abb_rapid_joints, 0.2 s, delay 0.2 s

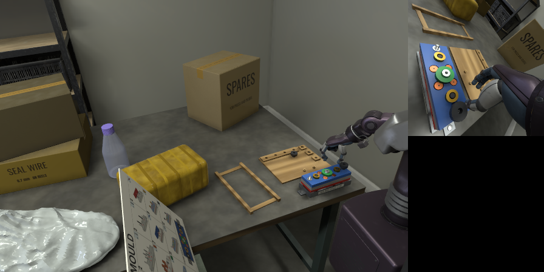R joints 109 60 -113 104 100 -45 -4, 515 -192 75, -1 0 -100, 72 69 0, 34, tips 13 16 105, 20 63 105, 5 63 105, -9 34 55, -18 33 50. Torso joints 480. Base. Camera -256 405 741, 84 -14 -52, -20 -98 -7
MoveAbsJ [109.1,60.1,-112.9,103.8,100.1,-45.1,-3.6], vmax, fine, tool0;
g_MoveTo 34.0;
Set_thumb [13.1,16.5,104.6];
Set_index [20.1,63.3,105.0];
Set_middle [5.3,62.9,104.9];
Set_ring [-8.6,34.0,55.4];
Set_little [-18.2,33.1,49.9];
Set_torso [479.9];
Set_base [0.0,0.0,0.0];

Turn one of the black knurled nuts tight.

MoveAbsJ [111.6,66.2,-114.3,112.7,93.0,-45.8,5.3], vmax, fine, tool0;
g_MoveTo 34.8;
Set_thumb [13.0,15.3,104.6];
Set_index [20.1,63.2,105.0];
Set_little [-17.5,33.1,49.2];
Set_base [0.2,-0.1,0.0];
